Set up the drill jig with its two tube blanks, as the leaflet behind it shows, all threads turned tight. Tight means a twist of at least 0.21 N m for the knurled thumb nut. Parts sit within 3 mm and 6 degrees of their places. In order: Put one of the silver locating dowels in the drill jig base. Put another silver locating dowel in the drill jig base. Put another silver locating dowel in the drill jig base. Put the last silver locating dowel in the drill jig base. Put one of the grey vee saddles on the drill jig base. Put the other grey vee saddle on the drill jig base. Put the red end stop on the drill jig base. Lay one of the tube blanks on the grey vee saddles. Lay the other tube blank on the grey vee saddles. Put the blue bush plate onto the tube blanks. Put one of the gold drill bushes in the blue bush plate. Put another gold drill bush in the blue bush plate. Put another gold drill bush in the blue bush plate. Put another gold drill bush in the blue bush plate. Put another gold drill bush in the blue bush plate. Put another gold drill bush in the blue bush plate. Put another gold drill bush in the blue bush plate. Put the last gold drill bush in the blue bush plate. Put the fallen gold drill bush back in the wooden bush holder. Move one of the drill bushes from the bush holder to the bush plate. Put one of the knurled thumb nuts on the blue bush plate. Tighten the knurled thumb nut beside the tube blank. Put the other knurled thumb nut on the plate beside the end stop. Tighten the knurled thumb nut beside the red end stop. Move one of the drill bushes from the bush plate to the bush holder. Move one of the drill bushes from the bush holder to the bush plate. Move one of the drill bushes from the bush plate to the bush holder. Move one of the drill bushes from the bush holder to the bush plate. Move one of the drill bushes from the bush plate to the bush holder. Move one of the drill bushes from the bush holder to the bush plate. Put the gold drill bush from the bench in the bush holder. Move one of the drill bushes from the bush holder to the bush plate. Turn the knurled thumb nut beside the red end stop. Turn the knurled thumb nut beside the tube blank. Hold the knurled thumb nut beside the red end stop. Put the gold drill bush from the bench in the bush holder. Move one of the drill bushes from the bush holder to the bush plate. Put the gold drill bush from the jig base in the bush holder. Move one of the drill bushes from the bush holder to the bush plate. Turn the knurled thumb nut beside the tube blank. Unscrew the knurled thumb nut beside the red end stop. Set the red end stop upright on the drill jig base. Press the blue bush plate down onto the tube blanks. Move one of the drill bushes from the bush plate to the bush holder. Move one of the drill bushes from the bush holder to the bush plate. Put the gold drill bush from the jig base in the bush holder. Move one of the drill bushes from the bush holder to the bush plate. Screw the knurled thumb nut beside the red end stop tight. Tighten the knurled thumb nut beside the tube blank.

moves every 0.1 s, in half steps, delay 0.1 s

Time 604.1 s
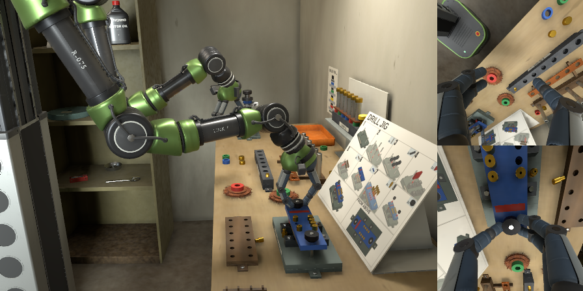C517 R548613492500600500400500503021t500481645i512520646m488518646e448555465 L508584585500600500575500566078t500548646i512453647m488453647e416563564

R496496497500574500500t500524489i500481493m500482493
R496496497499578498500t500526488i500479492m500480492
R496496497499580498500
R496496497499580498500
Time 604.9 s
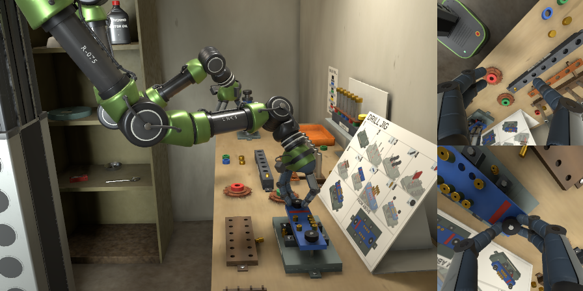C517 R548613491500600501431500572020t500481645i512519646m488518646e455550471 L508584585500600500575500566078t500548646i512453647m488453647e416563564

R497496499498580501500
R496496497498580501500
R496496497499580498500
R496496497499580498500
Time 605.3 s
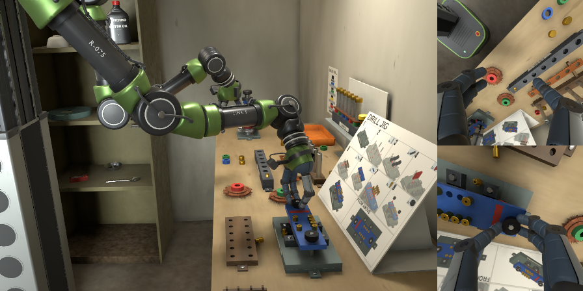C517 R547613491500600500466500594020t500481645i512519646m488518646e463545474 L508583585500600500575500566078t500548646i512453647m488453647e416563564

R497496499500580500500
R497496499500576500500
R497496499500564500500
R497496499500548500500
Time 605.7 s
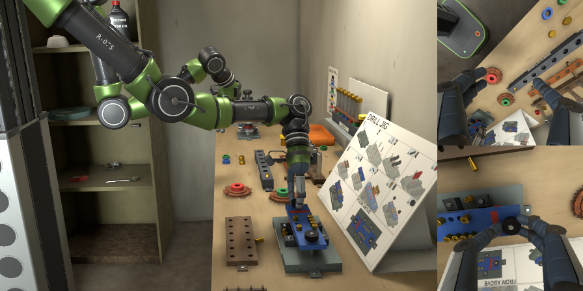C517 R547613491500600500507500600020t500481645i512519646m488518646e470538477 L508583585500600500575500566078t500548646i512453647m488453647e416563564

R497496499500536500500
R497496499500530500500
R497496499500530500500
R497498499500498500500
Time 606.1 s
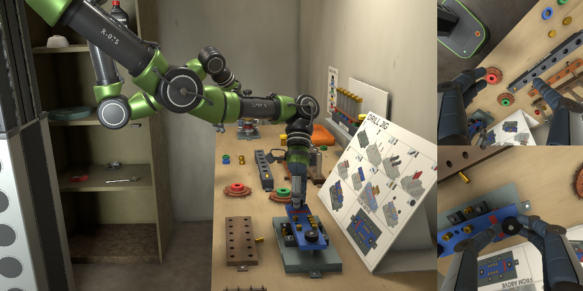C517 R547613491500600500530500596020t500481645i512519646m488518646e475534478 L508584585500600500575500566078t500548646i512453647m488453647e416563564

hold
hold
hold
hold
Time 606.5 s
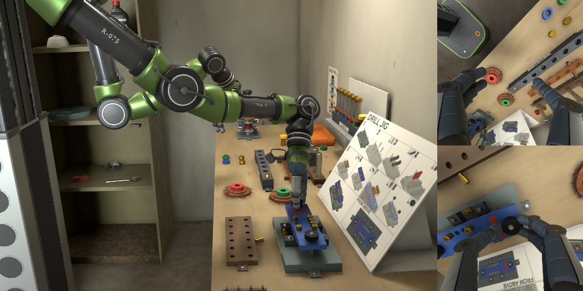C517 R547613491500600500529500596020t500481645i512519646m488518646e475534478 L508583585500600500575500566078t500548646i512453647m488453647e416563564

Rt500522490i500482493m500483493
Rt500510497i500492498m500493498
Rt500499500i500501500m500501500
Rt500498500i500502500m500502500
Rt500498500i500503500m500503500
Rt500497500i500504500m500504500
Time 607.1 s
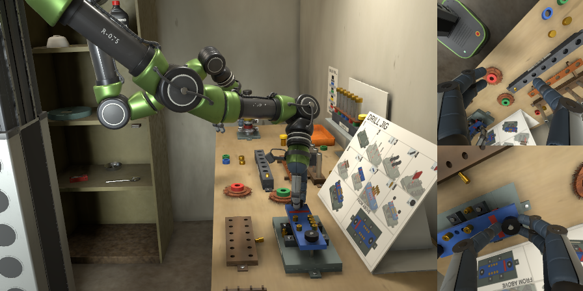C517 R547613491500600500529500596025t500478645i512521646m488520646e474534478 L508584585500600500575500566078t500548646i512453647m488453647e416563564

Rt500491500i500509500m500510500
Rt500491500i500507500m500508500
Rt500494500
Rt500498500
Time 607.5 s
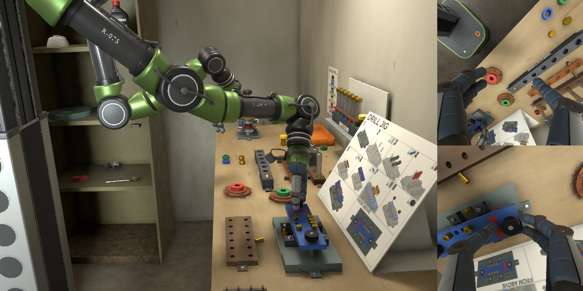C517 R547613491500600500529500596041t500470645i512529647m488528646e475534478 L508584585500600500575500566078t500548646i512453647m488453647e416563564

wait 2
R496496497
R496480497500498500500
R497462495500494500500
R497450479500474500500
R497448457500450500500
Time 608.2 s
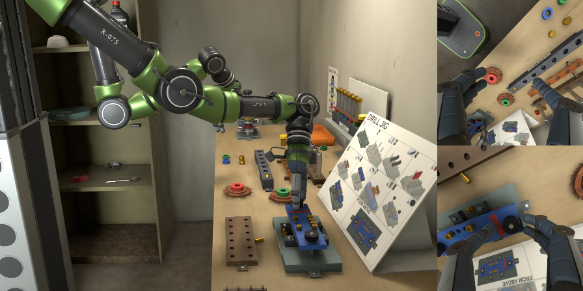C517 R547611491500600500528500596043t500469645i512530647m488529646e474535477 L508584585500600500575500566078t500548646i512453647m488453647e416563564

R495458434500428500500
R497468418500418500500
R497480409499412498500
R498486406497412499500
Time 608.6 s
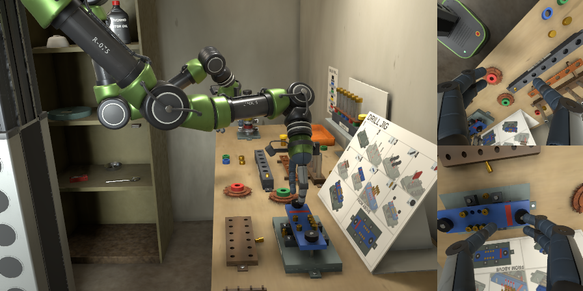C517 R547605485500600500503500600043t500469645i512530647m488529646e465544472 L508584585500600500575500566078t500548646i512453647m488453647e416563564

R498492406497410499500
R498496406497410499500
R498500406497410499500
R498504406499410498500
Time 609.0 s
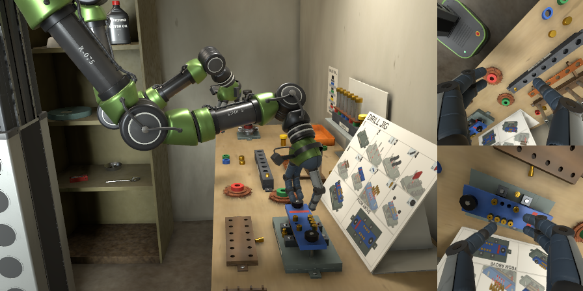C517 R547603470500600500452500588043t500469645i512530647m488529646e455552464 L508583585500600500575500566078t500548646i512453647m488453647e416563564

R497510409499414498500
R497518415499416498500
R498526430499428498500
R499536447499440498500
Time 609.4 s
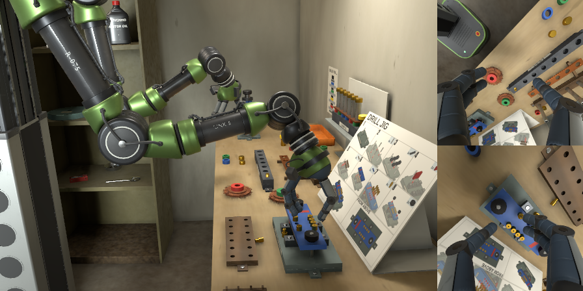C517 R547605456500600500418500557043t500469645i512530647m488529646e447556456 L508583584500600500575500566078t500548646i512453647m488453647e416563564

R498542468499460498500
R499542485
R497530495
R497518499
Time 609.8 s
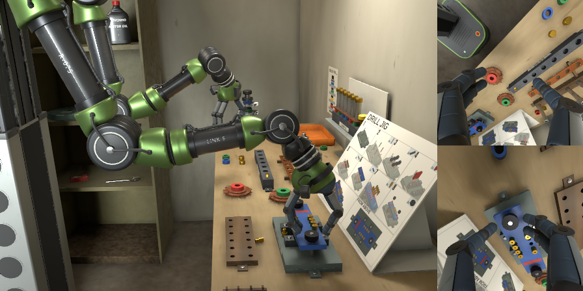C517 R547610449500600500406500533043t500469645i512530647m488529646e444557453 L508583584500600500575500566078t500548646i512453647m488453647e416563564

hold
hold
hold
Rt500502500i500498500m500498500
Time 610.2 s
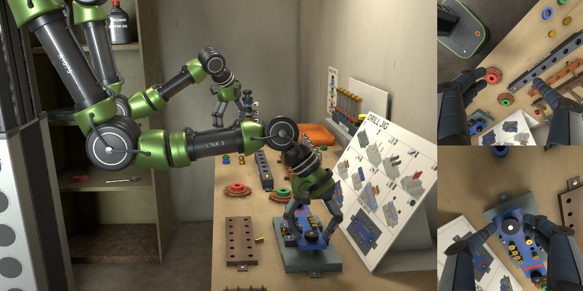C517 R547613449501600500405501532043t500469645i512530647m488529646e443557453 L508583584500600500575500566078t500548646i512453647m488453647e416563564

Rt500505500i500495500m500496500
hold
Rt500505500i500495500m500496500
Rt500504500i500495500m500496500
Rt500504500i500495500m500496500
